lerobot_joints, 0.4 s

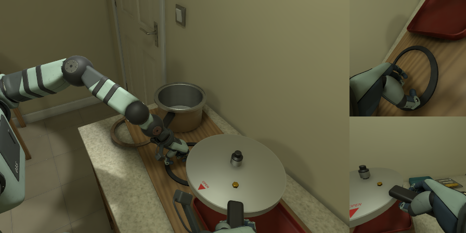R joints 169 84 30 100 50 -5 -25, 536 -420 241, 40 60 -70, 85 -53 4, 6, tips 13 29 104, 18 55 105, 4 40 102, -10 47 103. L joints 109 -12 55 64 53 -3 -14, 582 -75 42, -10 1 -99, -99 10 10, 19, tips 13 -17 91, 14 -62 91, 6 -36 63, -8 -34 55. Torso joints 689. Base. Camera 324 -600 712, 33 71 -62, 90 -43 0
{"right_j1.pos": 169.1, "right_j2.pos": 84.3, "right_j3.pos": 30.0, "right_j4.pos": 100.1, "right_j5.pos": 49.6, "right_j6.pos": -4.6, "right_j7.pos": -24.8, "right_grip.pos": 8, "right_thumb_x.pos": 12.6, "right_thumb_y.pos": 28.5, "right_thumb_z.pos": 103.8, "right_index_x.pos": 17.6, "right_index_y.pos": 55.5, "right_index_z.pos": 104.6, "right_middle_x.pos": 3.8, "right_middle_y.pos": 39.5, "right_middle_z.pos": 101.7, "right_ring_x.pos": -10.4, "right_ring_y.pos": 46.6, "right_ring_z.pos": 102.6, "left_j1.pos": 109.5, "left_j2.pos": -12.2, "left_j3.pos": 55.3, "left_j4.pos": 64.3, "left_j5.pos": 53.1, "left_j6.pos": -3.1, "left_j7.pos": -13.7, "left_grip.pos": 24, "left_thumb_x.pos": 13.4, "left_thumb_y.pos": -16.9, "left_thumb_z.pos": 90.6, "left_index_x.pos": 13.7, "left_index_y.pos": -61.6, "left_index_z.pos": 91.4, "left_middle_x.pos": 5.5, "left_middle_y.pos": -36.2, "left_middle_z.pos": 62.6, "left_ring_x.pos": -8.2, "left_ring_y.pos": -34.1, "left_ring_z.pos": 55.1, "t1.pos": 689.5, "forward.pos": 0.0, "left.pos": 0.0, "turn_left.pos": 0.0}

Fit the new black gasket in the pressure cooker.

{"right_j1.pos": 169.4, "right_j2.pos": 85.1, "right_j3.pos": 30.2, "right_j4.pos": 100.2, "right_j5.pos": 49.5, "right_j6.pos": -4.6, "right_j7.pos": -24.8, "right_grip.pos": 0, "right_thumb_x.pos": 15.6, "right_thumb_y.pos": 44.1, "right_thumb_z.pos": 98.4, "right_index_x.pos": 17.8, "right_index_y.pos": 42.6, "right_index_z.pos": 100.2, "right_middle_x.pos": 4.0, "right_middle_y.pos": 38.8, "right_middle_z.pos": 100.9, "right_ring_x.pos": -10.4, "right_ring_y.pos": 46.6, "right_ring_z.pos": 102.6, "left_j1.pos": 110.1, "left_j2.pos": -15.8, "left_j3.pos": 58.6, "left_j4.pos": 67.8, "left_j5.pos": 62.1, "left_j6.pos": 0.1, "left_j7.pos": 0.9, "left_grip.pos": 24, "left_thumb_x.pos": 13.4, "left_thumb_y.pos": -17.0, "left_thumb_z.pos": 90.6, "left_index_x.pos": 13.6, "left_index_y.pos": -61.4, "left_index_z.pos": 91.3, "left_middle_x.pos": 5.5, "left_middle_y.pos": -36.2, "left_middle_z.pos": 62.7, "left_ring_x.pos": -8.2, "left_ring_y.pos": -34.0, "left_ring_z.pos": 54.6, "t1.pos": 689.7, "forward.pos": 0.0, "left.pos": -0.1, "turn_left.pos": 0.0}
